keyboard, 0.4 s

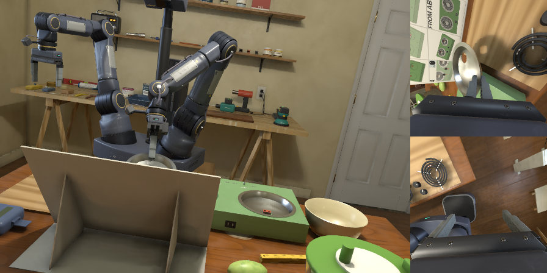R -606 191 1289, 0 100 0, -94 0 35, 110. L -127 341 1001, 7 85 -52, -13 52 84, 8. Base. Camera 502, 3 25 97, 99 -14 0

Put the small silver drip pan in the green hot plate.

L> d71 f13 w1 k6 q29 l3 x7
